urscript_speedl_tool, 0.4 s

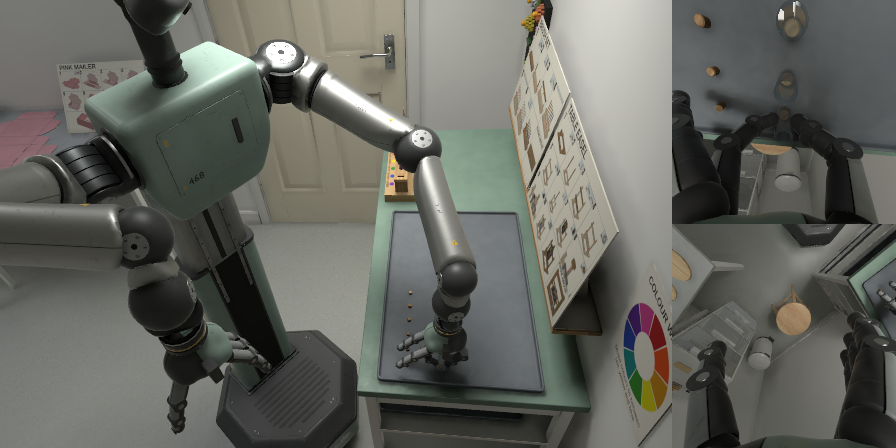R -267 691 360, 0 100 0, 72 0 70, 126, tips 0 -75 145, 23 74 147, 0 74 147, -23 74 147. L 118 1078 596, -6 100 0, 99 6 -14, 11, tips 0 16 144, 23 -96 134, 0 -13 146, -23 -96 134. Base. Camera 1114, -9 70 71, 99 12 0

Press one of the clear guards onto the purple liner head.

speedl(in_tool([0.000, 0.000, 0.000, 0.00, 0.00, 0.00]), a=5) # right
rq_move(0) # right
set_thumb([0.000, 0.000, 0.000]) # right
set_index([0.000, 0.000, 0.000]) # right
set_middle([0.000, 0.000, 0.000]) # right
set_ring([0.000, 0.000, 0.000]) # right
speedl(in_tool([0.031, -0.012, -0.108, 0.00, 0.00, 0.00]), a=5) # left
rq_move(254) # left
set_thumb([0.000, 0.000, 0.000]) # left
set_index([0.000, 0.015, 0.010]) # left
set_middle([0.000, 0.000, 0.000]) # left
set_ring([0.000, 0.022, 0.013]) # left
set_base([0.000, 0.000, 0.000])
